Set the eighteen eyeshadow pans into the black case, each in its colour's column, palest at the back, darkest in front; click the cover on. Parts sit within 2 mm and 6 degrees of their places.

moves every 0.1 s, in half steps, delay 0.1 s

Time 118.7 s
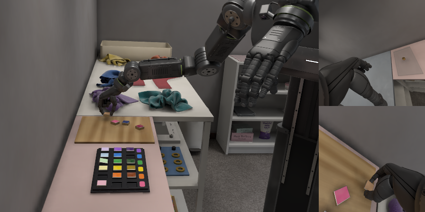C519 R452623573500600500400500506012t513522604i513556605m505536558r491534553l482533548e549565574 L545543391500600500575500567081t513510603i518411604m503410605r489410602l476412586e627474374

R513494407500456500500i501492498m500500497r500500498l500500498
R513496396500454500500
R515496389499452499500m500500497r500500498l500500498
R517496388497450500500
R517498388497450500500
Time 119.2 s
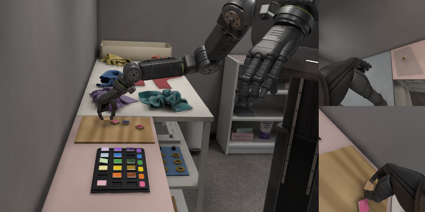C519 R454622553500600501403500475012t513522604i513556605m506536554r492534550l482533545e548564575 L545543391500600500575500567081t513510603i518411604m503410605r489410602l476412586e627474374

R515498386499450501500m500501499r500501498l500501499
R515498386500452500500
R515498386499452499500
R514496387499450499500
R514496387497450500500
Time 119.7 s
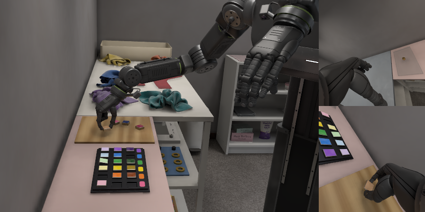C519 R457622530500600501417501444012t513522604i513556605m505537553r492535548l482534544e541563573 L545543391500600500575500567081t513510603i518411604m503410605r489410602l476412586e627474374

R514496387499450501500
R515498386497452500500
R515496386497452500500t502509498m500501500r500501499l500501499
R515496386499452499500
R514496387500450500500
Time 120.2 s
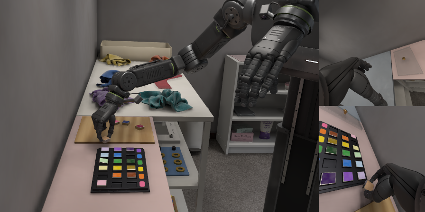C519 R460622507500600500441500419012t513522604i513556605m505538553r492535547l482534543e531564567 L545543391500600500575500567081t513510603i518411604m503410605r489410602l476412586e627474374

R514496387499450501500
R514496387499450501500
R514496387497452500500
R515496386497452500500
R514496387499452501500
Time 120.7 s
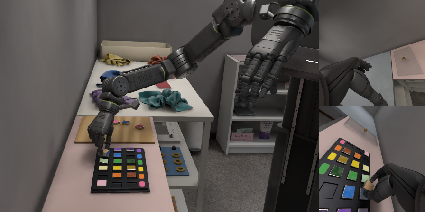C519 R463622484500600500473500404013t514522604i513556605m505538553r492535547l482535543e520567554 L545543391500600500575500567081t513510603i518411604m503410605r489410602l476412586e627474374

R514496393500452500500
R512496403500456500500
R511498423500462500500
R508500444499468501500
R506508468499478501500
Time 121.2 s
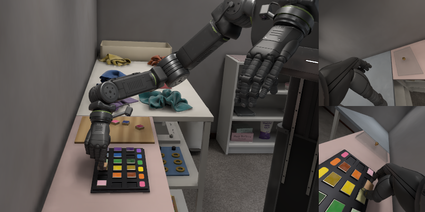C519 R465622464500600501504501400013t514522604i513556605m505538553r492535547l482535543e513569538 L545543390500600500575500567081t513510603i518411604m503410605r489410602l476412586e627474374

R503516486t500508498r500501500
R503520494
R501516499
hold
hold
